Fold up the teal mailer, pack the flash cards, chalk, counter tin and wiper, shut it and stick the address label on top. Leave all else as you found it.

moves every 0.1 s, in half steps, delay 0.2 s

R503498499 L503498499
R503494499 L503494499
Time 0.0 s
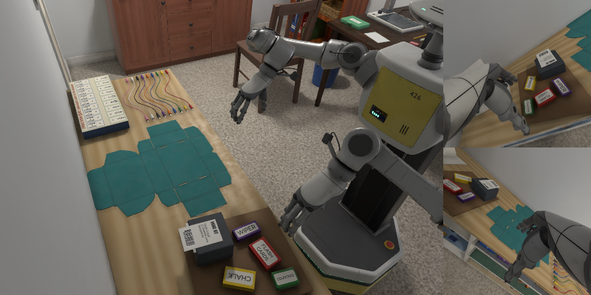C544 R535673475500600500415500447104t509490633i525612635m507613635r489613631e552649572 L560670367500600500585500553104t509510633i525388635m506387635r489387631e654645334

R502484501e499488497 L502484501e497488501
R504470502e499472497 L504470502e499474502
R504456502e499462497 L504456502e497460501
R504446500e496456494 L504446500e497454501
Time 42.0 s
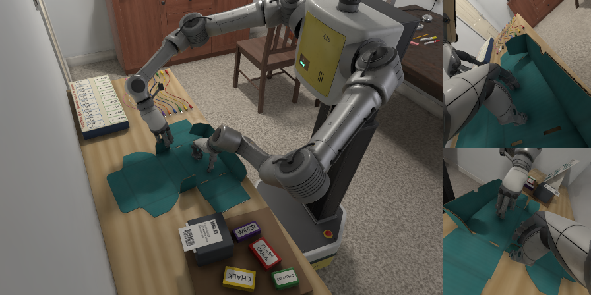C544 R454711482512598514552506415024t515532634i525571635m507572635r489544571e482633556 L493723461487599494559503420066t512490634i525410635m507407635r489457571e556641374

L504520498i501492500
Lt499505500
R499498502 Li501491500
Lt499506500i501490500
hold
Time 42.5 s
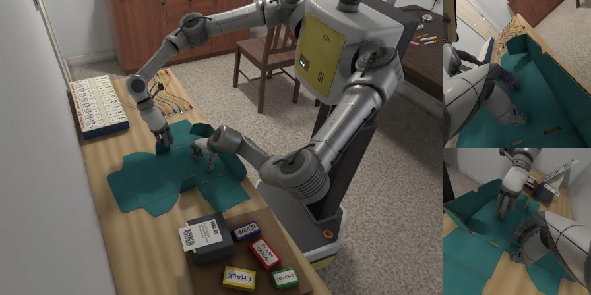C544 R454711482511598515552506415027t515529634i525573635m507573635r489543571e482633556 L493723461487599494559503420066t512490634i525410635m507407635r489457571e556641374

Li501489500
Rt500502500i500499500m500498500 Lt499507500i501488500
Rt501505500i500495500m500495500
Rm500495500
Rt501504500i500495500m500495500 Lt499507500
R503498499t501504500i500495500m500495500 Li501498500
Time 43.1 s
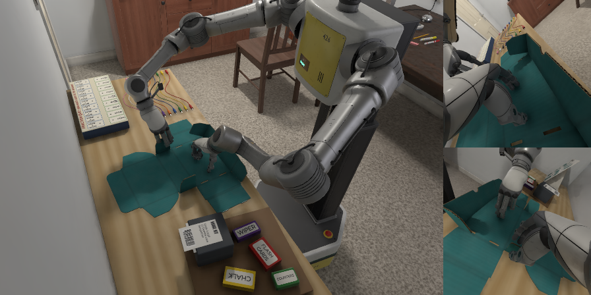C544 R454711482512598514552506415021t516532634i525570635m507569636r489543571e482633557 L492723462488599493559502420071t512491634i526400635m507407635r489457571e555641374

Ri500495500m500495500 Li501499500
Rt501504500i500495500m500495500 Li501500500
Rt501504500i500495500m500494500 Lt499507500i501502500
Ri500495500m500494500 Li501503500
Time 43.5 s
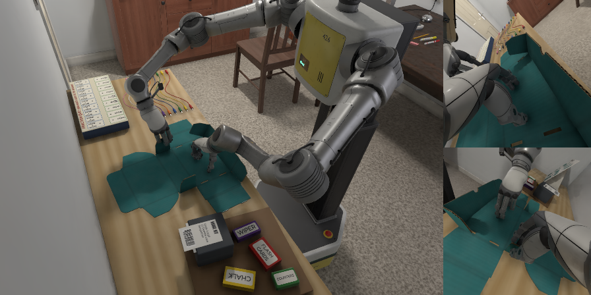C544 R454711482512598514552506415012t516536634i525564635m507564636r489543571e482633557 L492723462488599493559502420072t512491634i526401635m507407635r489457571e555641374

Rt501504500i500495500m500494500 Li500504500
Ri500495500
Rt500505499i499498499m500497498 Li500505500
Rt502516494i498494497m499492495r500501497 Li500506500
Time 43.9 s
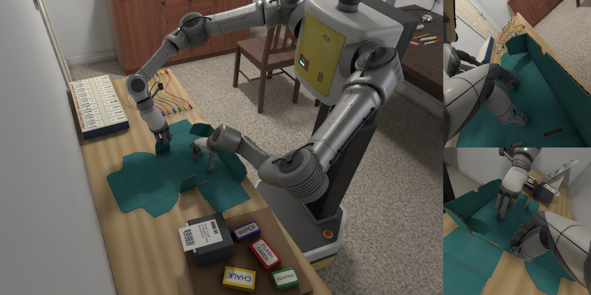C544 R454711482512598514552506415002t517540634i526558636m507557636r489543571e482633557 L492723462488599493560502420072t512492634i526401635m507407635r489457571e555641374

Rt503526488i497489494m499488492r500500497 Li500507501
R503500499498500503500t503528487i497488494m499486492r500500497 Li500508501
R510498503493500515500t503527487i497487494m498485492r500500497 Li500508501
R519494511487500525500t503527488r500500497 Li500509500
